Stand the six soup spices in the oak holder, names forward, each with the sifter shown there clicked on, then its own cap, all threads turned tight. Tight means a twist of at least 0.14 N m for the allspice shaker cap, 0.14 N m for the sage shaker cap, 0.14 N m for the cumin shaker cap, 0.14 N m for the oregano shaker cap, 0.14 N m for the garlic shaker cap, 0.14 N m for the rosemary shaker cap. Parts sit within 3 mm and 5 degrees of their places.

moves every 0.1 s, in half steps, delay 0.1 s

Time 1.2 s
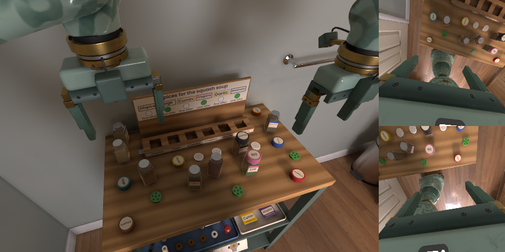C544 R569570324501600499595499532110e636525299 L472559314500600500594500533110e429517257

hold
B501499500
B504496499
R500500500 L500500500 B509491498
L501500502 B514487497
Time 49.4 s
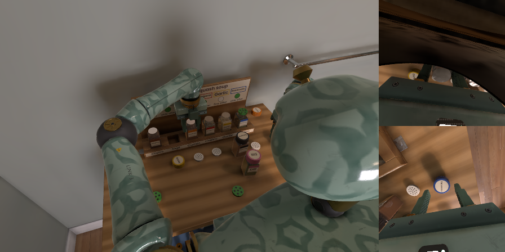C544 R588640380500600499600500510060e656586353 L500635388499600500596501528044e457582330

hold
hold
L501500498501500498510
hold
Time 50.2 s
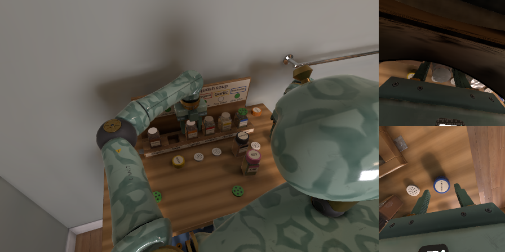C544 R588640380500600499600500510060e656586353 L500635388500600500596500528054e456582330

R501530498 L502452494
R501530498 L506438483
R501522498 L513446458
R501514498501500498500 L519472428
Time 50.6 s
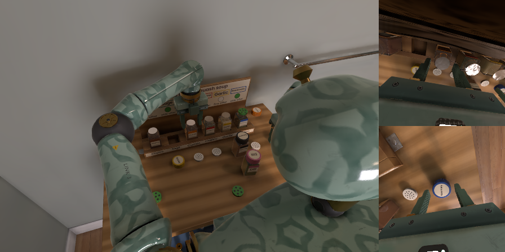C544 R588646380500600499600500510060e656588353 L501625385500600500596500528054e456577329

R501508498501500498479 L524506413
L524536413498502499500
R500500500 L520562431
R500500500500500500492 L513582456
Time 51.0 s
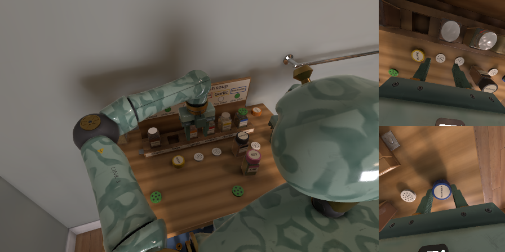C544 R588647379500600499600500510044e656589354 L505628369500600500596500527054e449573325

L508580477
L503562491
R500488500 L501536496
R501468498 L499516497
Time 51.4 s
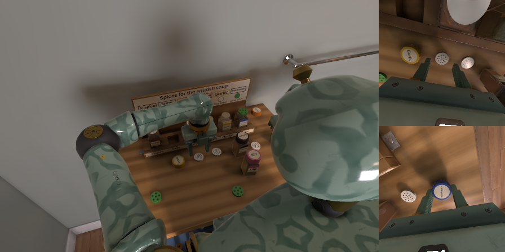C544 R588647380500600499600500510044e656589354 L507643365500600500596500527054e447582325

R497440501
R493414502
R484400509
R473398516
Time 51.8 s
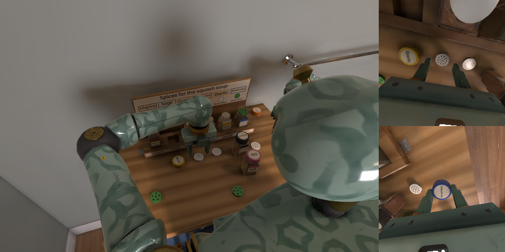C544 R587634380500600500600500510044e655584354 L507644365500600500596500527054e447583325

R457408525 L500500500
R440424538
R426448548
R415474555
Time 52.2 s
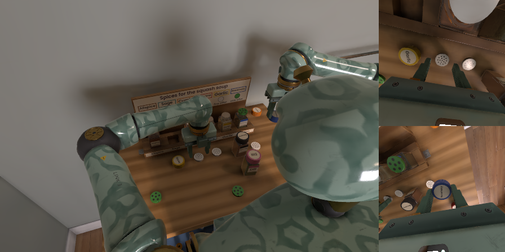C544 R577616387501600499600499510044e645574359 L507644365500600500596500527054e447583325

R412492558
R411498560
R425504550
R447508534
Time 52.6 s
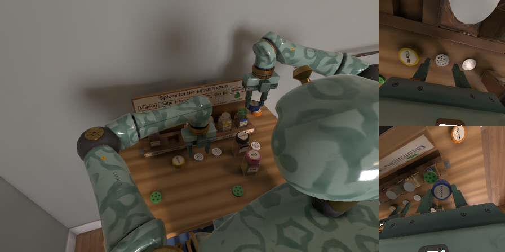C544 R559614399501600498599499510044e625570367 L507644365500600500596500527054e447583325

R472510518
R489506507
hold
hold
